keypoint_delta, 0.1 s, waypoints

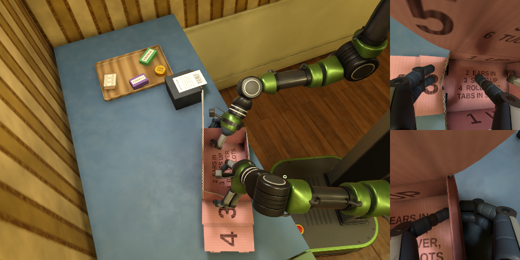R 30 905 505, -54 83 -11, 4 15 99, 13, tips 0 -15 127, 12 14 129, -12 15 129. L 51 818 296, -46 88 9, 6 -7 100, 75, tips 0 46 145, 12 -46 147, -12 -46 146. Base. Camera 921, -3 86 52, 100 3 0

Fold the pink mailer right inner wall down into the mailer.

R500502499500501512499497487t500512493i500492497m500491496 L507491515538507514537522525t500500500i500501499m500499500 B500500500
